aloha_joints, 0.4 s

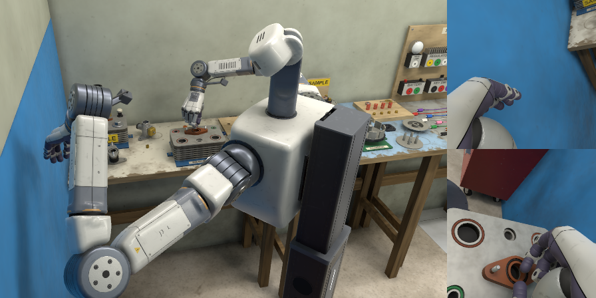R joints 99 51 -111 75 137 -78 -96, 545 -281 99, 0 0 -100, -34 94 0, 3, tips 17 34 106, 18 61 108, 7 43 73, -10 42 64, -21 39 59. L joints 24 81 27 127 93 -106 32, 366 389 339, 0 0 -100, -100 4 0, 96, tips 15 12 123, 21 -106 124, 4 -106 125, -13 -107 122, -28 -104 102. Torso joints 653. Base. Camera -361 863 879, 48 -71 -52, -82 -58 3
[0.425, 1.414, 0.471, 2.208, 1.617, -1.843, 0.562, 1.00, 0.015, 0.012, 0.123, 0.021, -0.106, 0.124, 0.004, -0.106, 0.125, -0.013, -0.107, 0.122, -0.028, -0.104, 0.102, 1.724, 0.882, -1.946, 1.314, 2.392, -1.368, -1.668, 0.04, 0.017, 0.034, 0.106, 0.018, 0.061, 0.108, 0.007, 0.043, 0.073, -0.010, 0.042, 0.064, -0.021, 0.039, 0.059, 0.653, 0.000, 0.000, 0.000]

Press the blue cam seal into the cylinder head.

[0.425, 1.414, 0.471, 2.208, 1.617, -1.843, 0.562, 1.00, 0.015, 0.012, 0.123, 0.021, -0.106, 0.124, 0.004, -0.106, 0.125, -0.013, -0.107, 0.122, -0.028, -0.104, 0.102, 1.746, 0.886, -1.930, 1.318, 2.391, -1.396, -1.646, 0.04, 0.017, 0.033, 0.107, 0.018, 0.061, 0.108, 0.007, 0.043, 0.073, -0.010, 0.041, 0.065, -0.021, 0.039, 0.059, 0.653, 0.000, 0.000, 0.000]
